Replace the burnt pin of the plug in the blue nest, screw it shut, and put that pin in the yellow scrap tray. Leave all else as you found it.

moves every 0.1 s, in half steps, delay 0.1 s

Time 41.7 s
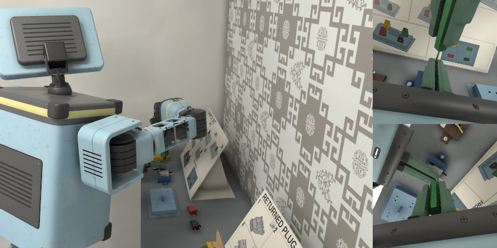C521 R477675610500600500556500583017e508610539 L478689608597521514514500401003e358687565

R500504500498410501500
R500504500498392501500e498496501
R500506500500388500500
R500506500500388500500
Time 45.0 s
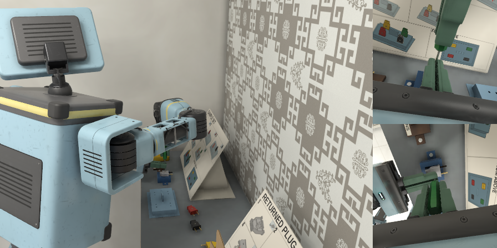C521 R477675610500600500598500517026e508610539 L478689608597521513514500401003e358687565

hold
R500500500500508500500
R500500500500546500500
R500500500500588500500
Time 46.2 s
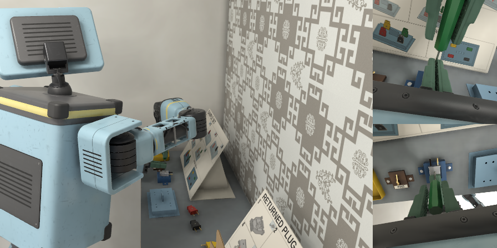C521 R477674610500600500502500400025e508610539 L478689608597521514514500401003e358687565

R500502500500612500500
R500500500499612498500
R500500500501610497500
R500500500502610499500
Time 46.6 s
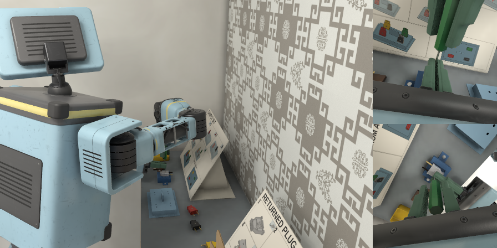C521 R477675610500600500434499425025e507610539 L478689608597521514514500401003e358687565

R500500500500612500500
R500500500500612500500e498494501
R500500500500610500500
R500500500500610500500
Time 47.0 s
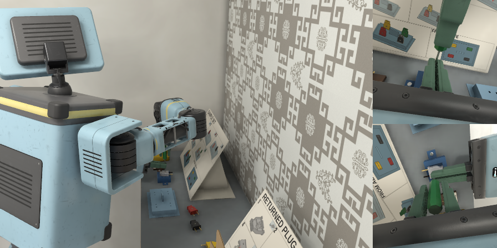C521 R477675610500600500400500500025e508610539 L478689608597521514514500401003e358686565

R499502498499612498500
R500500500499612498500
R500500500500610500500
R500502500500610500500
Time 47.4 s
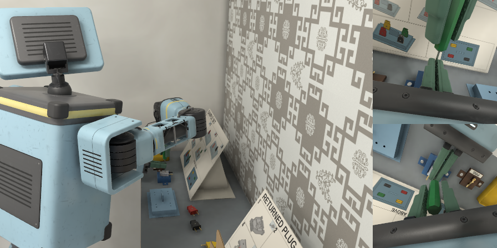C521 R477674610500600500441500581025e507609539 L478689608597521514514500401003e358686565

R500502500500612500500
R500500500499612498500
R500500500499610498500
R500500500502602499500e500492500
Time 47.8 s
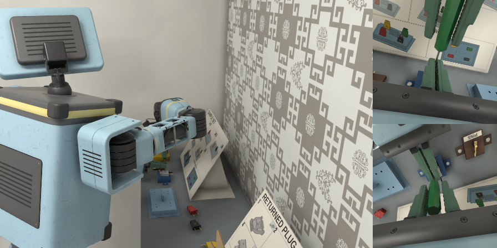C521 R477675610500600500522500598025e507609540 L478689608597521514514500401003e358686565

R500500500502564499500
R500498500500522500474
hold
hold
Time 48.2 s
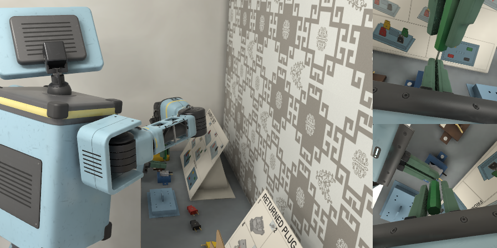C521 R477675610500600500557500582018e507608539 L478689608597521514514500401003e358686565

R500500500500500500500
R500500500500492500500
R500502500500454500500
R500504500500412500500
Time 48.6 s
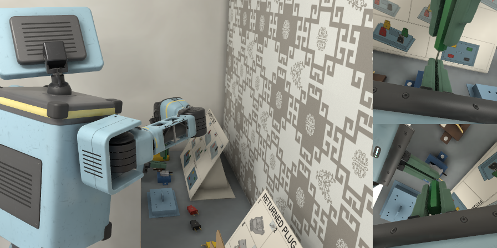C521 R477675610500600500551500586017e507608539 L478689608597521514514500401003e358686565

R500504500498392501500
R500504500498388501500
R500504500500388500500
R500504500500388500500
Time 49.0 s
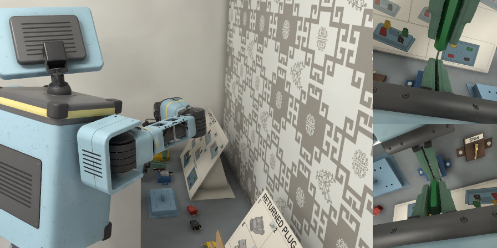C521 R477675610500600500474500597017e507609539 L478689609597521514514500401003e358686565

R500504500500388500500
R500504500500390500500
R500504500498390501500
R502504499498388501500
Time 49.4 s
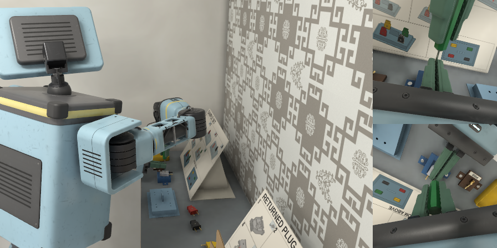C521 R477675610500600500416500554017e507609539 L478689609597521514514500401003e358686565

R500504500501388502500
R500504500501388502500
R501504502500388500500
R501504502500388500500
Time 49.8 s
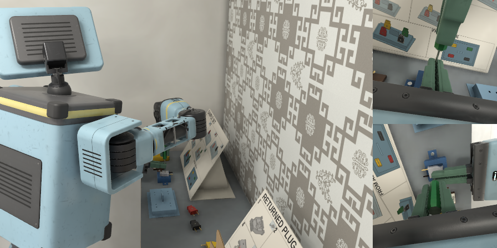C521 R477674609500600500404500473017e507610539 L478689608597521514514500401003e358686565

R501504502500388500500
R501504502500388500500
R501504502501388502500
R501504502501388502500
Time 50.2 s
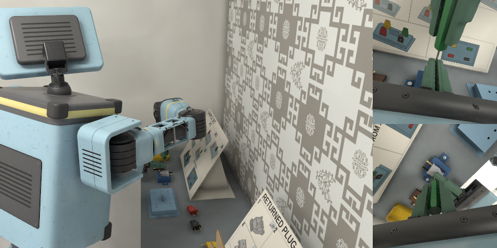C521 R477674610500600500467500406017e507610539 L478689608597521514514500401003e358686565

R500504500500390500500
R498504501500388500500e501496502
R501504502500388500500
R501504502501388502500
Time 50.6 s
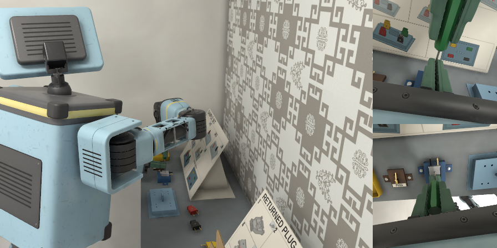C521 R477674610500600500539500408017e507610539 L478689608597521514514500401003e358686565

R501504502501388502500
R498504501500388500500
R498506501500388500500
R498506501500396500500
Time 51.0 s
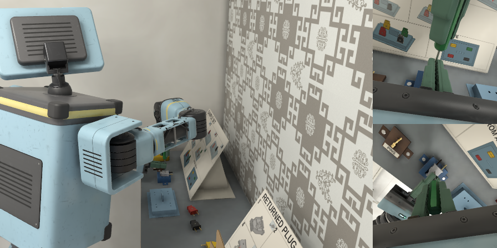C521 R477674610500600500598500478017e508610539 L478689608597521513514500401003e358687565

R500506500501436502500
R500506500501478502500
hold
R498506501500500500500
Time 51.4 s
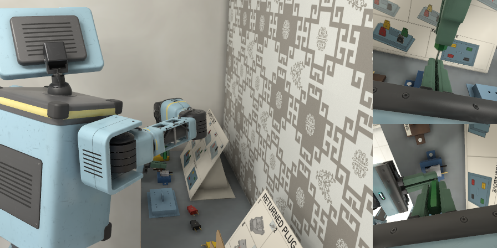C521 R477674610500600500599500517017e508610539 L478689608597521513514500401003e358687565

hold
R501504502
R501502502501500502510
R500502500500500500508
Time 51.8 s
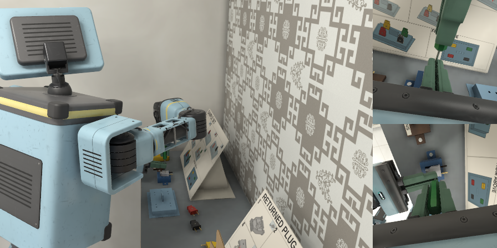C521 R477674610500600500598500518017e508610539 L478689608597521513514500401003e358687565

R500500500500502500500
hold
R500500500500508500500
R500500500500546500500
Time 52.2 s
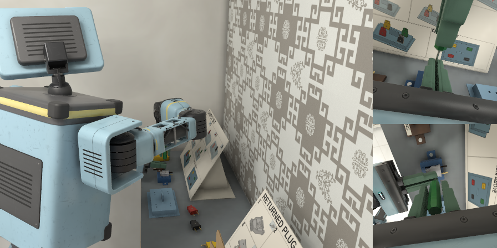C521 R477674610500600500599500516025e508610539 L478689608597521514514500401003e358687565

R500502500500588500500
R500502500500608500500
R500500500500612500500e498494501
R500500500502612499500
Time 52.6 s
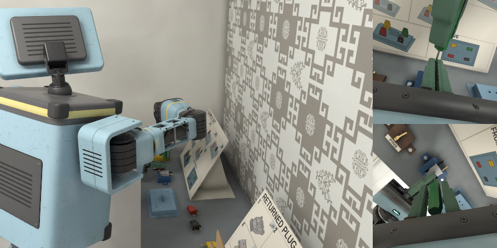C521 R477675610500600500593500462025e508611539 L478689608597521514514500401003e358687565

R500500500501610497500
R500502500500610500500
R500500500500610500500
R500500500500612500500
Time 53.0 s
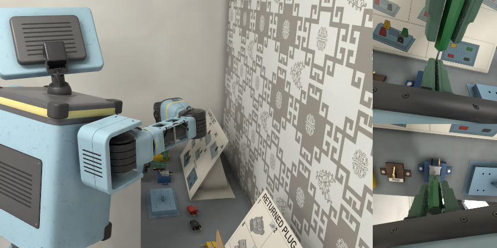C521 R477674610500600500534500406025e508610539 L478689608597521514514500401003e358686565

R500500500500612500500
R500500500500610500500
R500502500500610500500
R500500500501612497500
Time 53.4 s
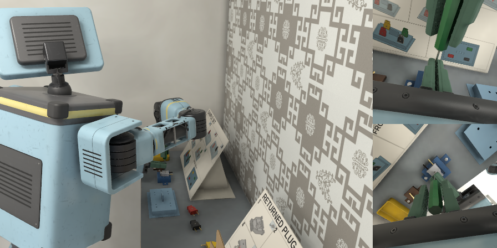C521 R477675610500600500443500418025e508610539 L478689608597521514514500401003e358686565

R500500500501612497500e501492502
R500500500500610500500
R500500500500610500500
R500500500500612500500
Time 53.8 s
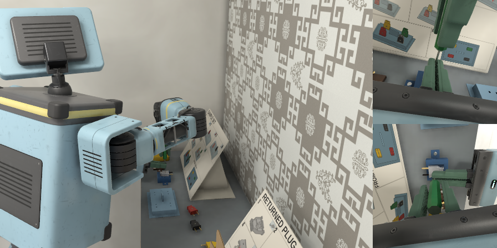C521 R477675610500600500401500488025e508609539 L478689608597521514514500401003e358687565

R500500500500612500500
R500500500500612500500
R500500500499610498500
R500500500499610498500
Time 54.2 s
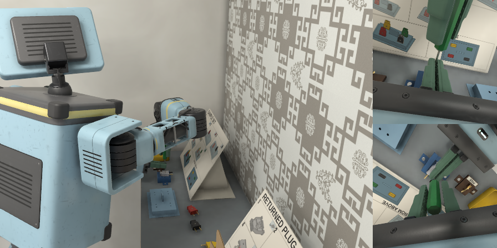C521 R477674610500600500419500559025e508609539 L478689608597521514514500401003e358687565

R500500500502612499500
R500500500502612499500
R500502500500610500500
R500502500500610500500e496492501
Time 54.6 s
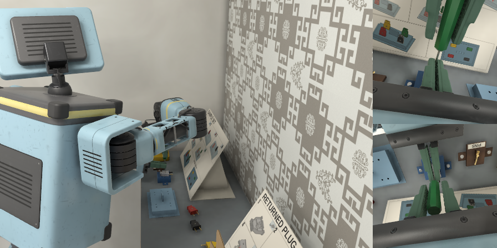C521 R477674610500600501491499600025e508609539 L478689608597521514514500401003e358687565

R500500500500604500500
R500498500500564500500
R500502500498522501474
R500500500
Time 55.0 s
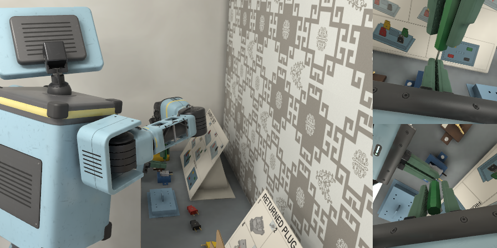C521 R477675610500600500557500582025e507608539 L478689608597521514514500401003e358686565

hold
hold
R500500500500492500500
R500502500500452500500
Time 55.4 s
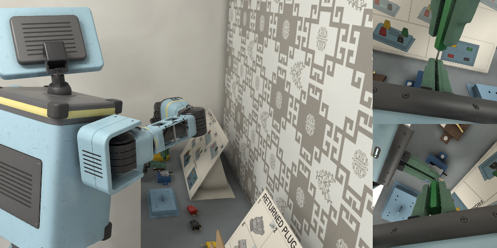C521 R477675610500600500558500582017e507608539 L478689608597521514514500401003e358686565

R500504500500410500500
R500504500500394500500
R500504500500390500500
R500504500500388500500
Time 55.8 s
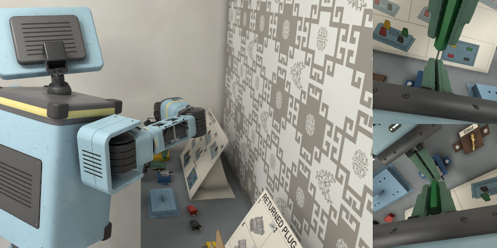C521 R477675610500600500506500600017e507609539 L478689608597521514514500401003e358686565

R501504502500388500500
R501504502500388500500
R501504502500390500500
R501504502501390502500
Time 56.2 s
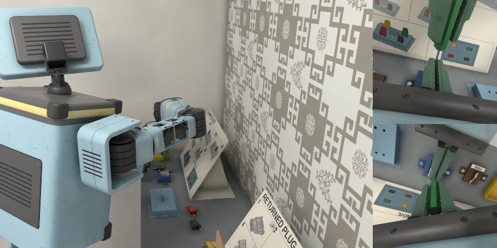C521 R477675610500600499429500570017e507609540 L478689608597521514514500401003e358686565

R501504502501388502500
R500504500503388501500
R500504500503388501500
R501504502500388500500
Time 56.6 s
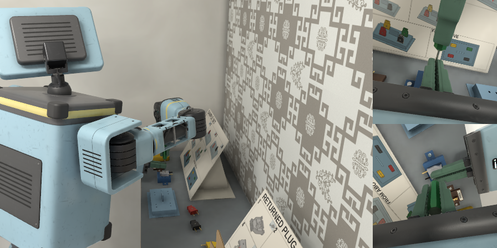C521 R477675609500600500400500493017e507610539 L478689608597521514514500401003e358686565

R499504503500390500500
R499504503501390502500
R501504502501388502500
R499504503501388502500
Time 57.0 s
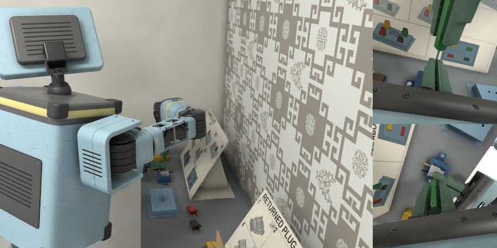C521 R477675609500600499447500415017e507610539 L478689608597521514514500401003e358686565

R499504503501388502500
R498504501501388502500e502496499
R498504501501388502500
R498504501501390502500
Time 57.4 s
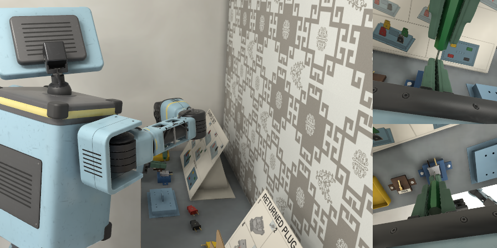C521 R477675610500600500519500402017e507610539 L478689608597521514514500401003e358686565

R498504501500390500500
R498504501500388500500
R498504501499388503500
R500504500499388503500
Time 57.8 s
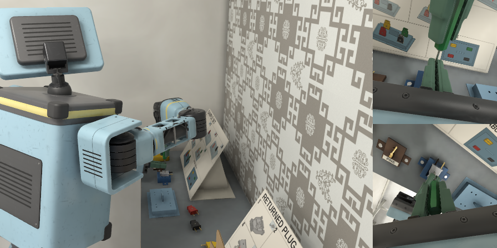C521 R477674610501600500586500449017e507610539 L478689608597521514514500401003e358686565

R500504500500396500500
R500504500500436500500
R500504500500478500500
hold
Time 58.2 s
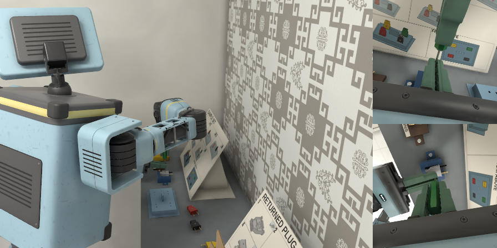C521 R477674610500600500599500517017e508610539 L478689608597521514514500401003e358686565

hold
R500502500
R500500500500500500510
R500498500500500500508
hold
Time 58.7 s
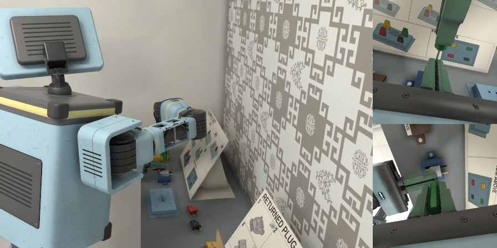C521 R477674610500600500598500518027e508610539 L478689608597521513514500401003e358686565

hold
R500500500500508500500
R501502502500548500500
R500502500500590500500
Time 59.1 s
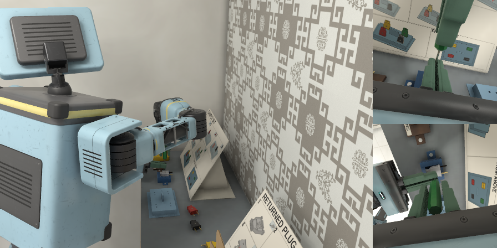C521 R477674610500600500599500510025e508610539 L478689608597521513514500401003e358686565

R500500500500608500500
R500500500500610500500
R500500500500610500500e501494502
R500500500500610500500
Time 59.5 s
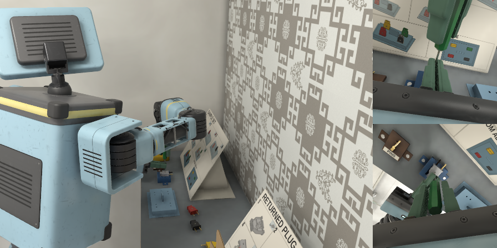C521 R477674610500600500583500444025e508610539 L478689608597521514514500401003e358686565

R498500501502612499500
R500500500500612500500
R500500500500610500500
R500502500500610500500
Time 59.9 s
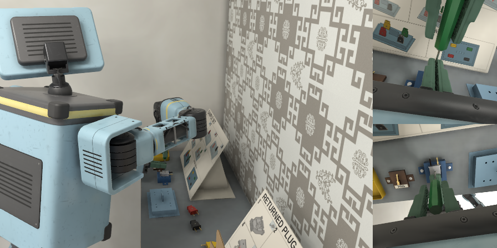C521 R477674610500600500513500401025e508610539 L478689608597521514514500401003e358687565

R500502500500612500500
R500500500499612498500
R500500500499610498500
R500500500502610499500
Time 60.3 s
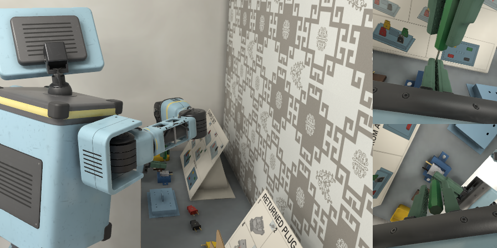C521 R477674610500600500434500425025e508610540 L478689608597521514514500401003e358687565

R500500500502612499500e499492498
R500500500500612500500
R500500500500612500500
R499504498500610500500 L500504500
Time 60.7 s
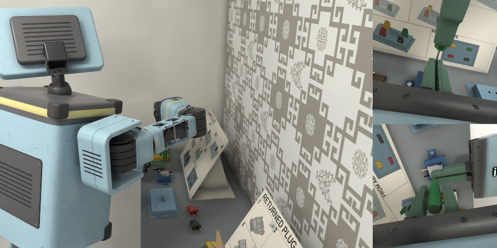C521 R477674610500600500400500499025e507608539 L479688608597521514514500401003e358686565

R500500500499610498500
R500500500499612498500
R500500500500612500500
R500500500502610499500
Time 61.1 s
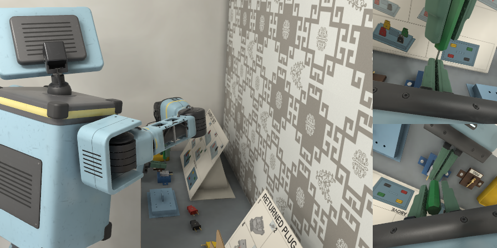C521 R477674610500600500433500575025e507609540 L478689608597521514514500401003e358686565

R500500500500610500500
R500500500500610500500
R500500500500612500500
R500500500500604500500e501490502
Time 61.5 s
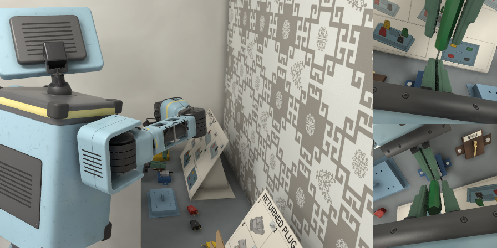C521 R477674610500600500511500599025e507609539 L478689608597521514514500401003e358686565

R500500500500564500500
R500500500499522498474
hold
hold
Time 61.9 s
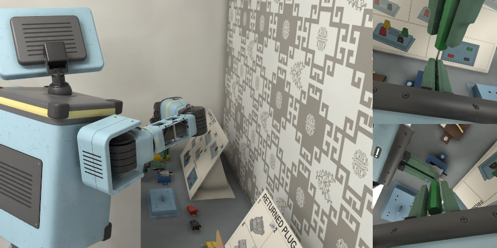C521 R477674610500600500558500582018e507607540 L478689608597521514514500401003e358687565

hold
R500500500500492500500
R500502500500452500500
R500504500501410502500
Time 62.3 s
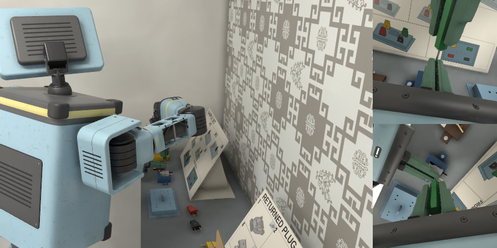C521 R477674610500600500551500586017e507608540 L478689608597521514514500401003e358687565

R500504500501394502500
R500504500500390500500
R500504500500388500500
R501504502500388500500
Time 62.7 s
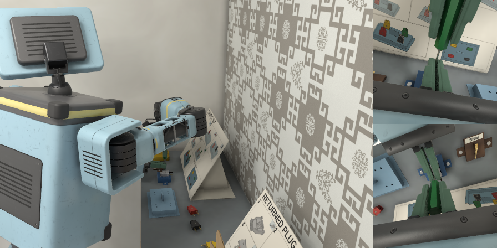C521 R477674610500600500474500597017e508608539 L478689608597521514514500401003e358687565

R501504502500388500500
R501504502500388500500
R501504502500390500500
R501504502500390500500
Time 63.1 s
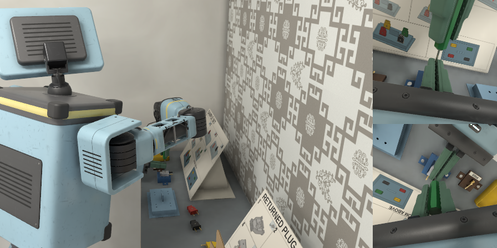C521 R477674610500600500410500544017e507609540 L478689608597521514514500401003e358687565

R500504500500388500500
R500504500501388502500
R501504502501388502500
R501504502500388500500
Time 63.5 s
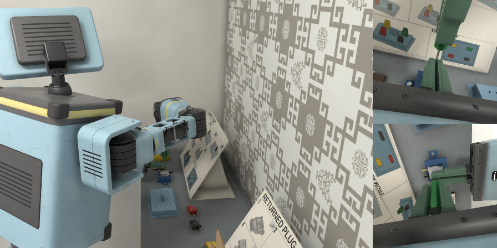C521 R477674609500600500407500463017e508610539 L478689608597521514514500401003e358687565

R499504503500388500500
R499504503501388502500
R500504500501390502500
R500504500501390502500e502496499
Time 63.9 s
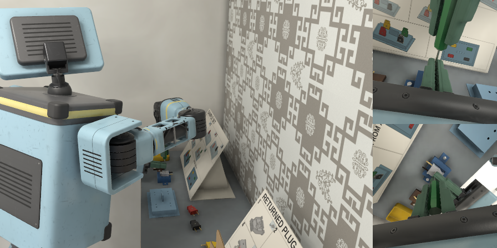C521 R477674610500600499467499406017e508610539 L478689608597521514514500401003e358687565

R498504501501388502500
R499504503500388500500
R498504501500388500500
R500504500501388502500
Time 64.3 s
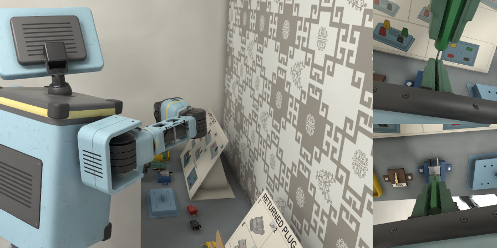C521 R477674610500600500539500408017e508609539 L479689608597521513514500401003e358687565

R500504500501388502500
R500504500498390501500
R498504501498390501500
R500504500500396500500
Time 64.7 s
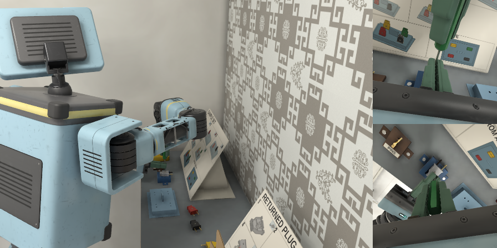C521 R477674610500600500595500468017e508610539 L479689608597521514514500401003e358687565

R500504500500434500500
hold
hold
R500504500500500500500
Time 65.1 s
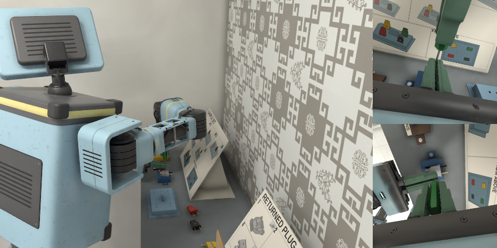C521 R477674610500600500598500518017e508610539 L479689608597521514514500401003e358687565

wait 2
R500502500
R500500500500502500510
R500500500500502500508
hold
